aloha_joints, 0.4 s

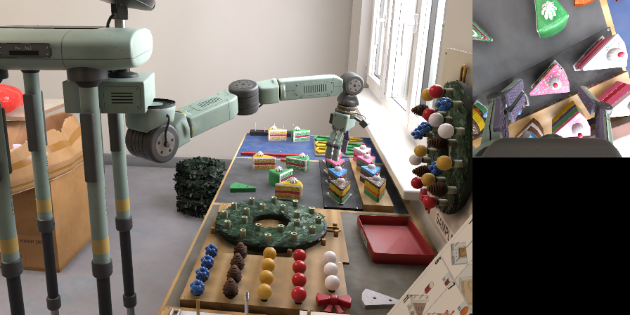R joints -48 104 97 45 80 100 40, 821 306 87, -9 7 -99, 59 81 0, 94. Torso joints 543. Base. Camera 412 -1306 553, 3 96 -29, 100 -3 1
[-0.833, 1.809, 1.692, 0.785, 1.393, 1.744, 0.695, 0.79, 0.543, 0.000, 0.000, 0.000]

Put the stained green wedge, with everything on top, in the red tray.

[-0.721, 1.791, 1.730, 0.586, 1.377, 1.826, 0.345, 0.79, 0.543, 0.000, 0.000, 0.000]
